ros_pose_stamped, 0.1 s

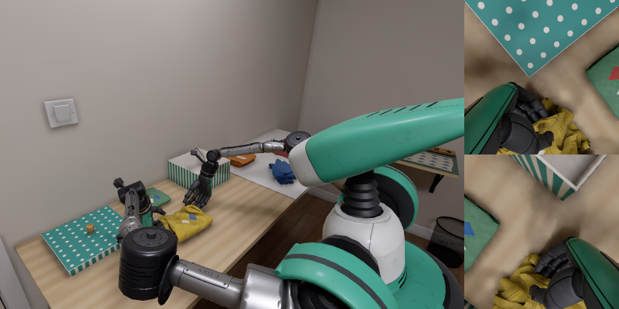R 690 -67 54, 8 86 -51, 12 -51 -85, 21, tips 15 29 124, 21 64 125, 4 65 125, -13 65 122, -27 67 109. L 690 68 56, 8 -86 -50, -13 -51 85, 22, tips 15 -28 124, 21 -65 125, 4 -65 125, -12 -65 122, -28 -67 109. Base. Camera 52 498 648, 55 -73 -41, -79 -61 5
right_pose: {position: {x: 0.6899, y: -0.0670, z: 0.0543}, orientation: {x: -0.868, y: -0.034, z: -0.064, w: 0.491}}
right_gripper: {position: 0.0206}
right_thumb: {thumb_x: 0.0153, thumb_y: 0.0291, thumb_z: 0.1243}
right_index: {index_x: 0.0215, index_y: 0.0644, index_z: 0.1252}
right_middle: {middle_x: 0.0038, middle_y: 0.0650, middle_z: 0.1253}
right_ring: {ring_x: -0.0126, ring_y: 0.0648, ring_z: 0.1218}
right_little: {little_x: -0.0275, little_y: 0.0673, little_z: 0.1094}
left_pose: {position: {x: 0.6898, y: 0.0682, z: 0.0556}, orientation: {x: 0.866, y: -0.036, z: 0.065, w: 0.495}}
left_gripper: {position: 0.0215}
left_thumb: {thumb_x: 0.0148, thumb_y: -0.0284, thumb_z: 0.1244}
left_index: {index_x: 0.0207, index_y: -0.0645, index_z: 0.1254}
left_middle: {middle_x: 0.0039, middle_y: -0.0654, middle_z: 0.1253}
left_ring: {ring_x: -0.0120, ring_y: -0.0648, ring_z: 0.1220}
left_little: {little_x: -0.0278, little_y: -0.0668, little_z: 0.1092}
base: {forward: 0.0000, left: 0.0000, turn_left: 0.000}

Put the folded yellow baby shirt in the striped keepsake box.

right_pose: {position: {x: 0.6900, y: -0.0687, z: 0.0559}, orientation: {x: -0.868, y: -0.034, z: -0.064, w: 0.491}}
right_gripper: {position: 0.0209}
right_thumb: {thumb_x: 0.0152, thumb_y: 0.0294, thumb_z: 0.1243}
right_index: {index_x: 0.0216, index_y: 0.0651, index_z: 0.1249}
right_middle: {middle_x: 0.0044, middle_y: 0.0647, middle_z: 0.1257}
right_ring: {ring_x: -0.0127, ring_y: 0.0650, ring_z: 0.1218}
right_little: {little_x: -0.0275, little_y: 0.0674, little_z: 0.1094}
left_pose: {position: {x: 0.6900, y: 0.0703, z: 0.0571}, orientation: {x: 0.866, y: -0.036, z: 0.065, w: 0.495}}
left_gripper: {position: 0.0216}
left_thumb: {thumb_x: 0.0155, thumb_y: -0.0282, thumb_z: 0.1244}
left_middle: {middle_x: 0.0043, middle_y: -0.0655, middle_z: 0.1253}
left_ring: {ring_x: -0.0120, ring_y: -0.0649, ring_z: 0.1219}
left_little: {little_x: -0.0278, little_y: -0.0668, little_z: 0.1091}
base: {forward: 0.0000, left: 0.0002, turn_left: 0.000}
